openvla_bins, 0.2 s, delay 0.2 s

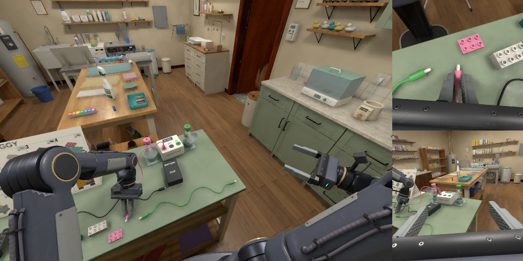R 343 96 547, -77 -35 53, 63 -51 58, 110. L -286 345 642, -1 100 9, -100 -1 1, 13. Base. Camera 691, 0 -77 -64

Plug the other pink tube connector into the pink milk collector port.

128 128 128 128 128 128 255 128 119 124 128 128 128 0 128 128 128
